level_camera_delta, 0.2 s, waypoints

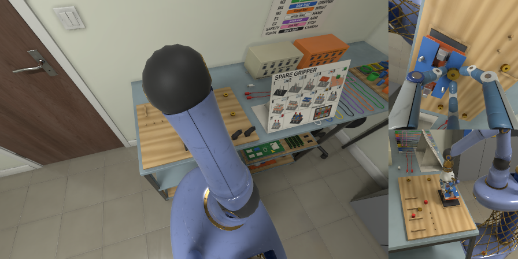R -13 612 436, 0 100 0, -20 0 98, 30, tips 0 -23 146, 20 11 146, -20 12 147. Base. Head -15 57. Camera 729, 0 84 54, 100 0 0

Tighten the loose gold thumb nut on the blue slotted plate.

R500500500500446500499t500500500i500500500m500500500
